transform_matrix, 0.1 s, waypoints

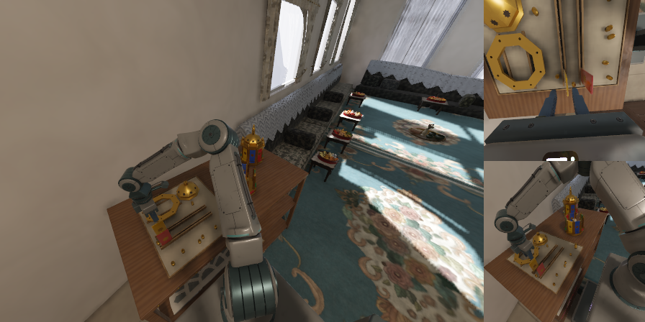R 543 123 166, 0 -1 -100, -100 0 0, 30. Base. Camera -12 122 795, 58 -54 -61, -68 -74 1
matrix: -0.004 -1.000 0.000 0.543 -1.000 0.004 -0.006 0.123 0.006 0.000 -1.000 0.166; gripper: 0.030
base: 0.000 0.000 0.000

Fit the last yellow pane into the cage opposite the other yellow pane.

matrix: -0.004 -1.000 0.002 0.543 -1.000 0.004 0.002 0.126 -0.002 -0.002 -1.000 0.155
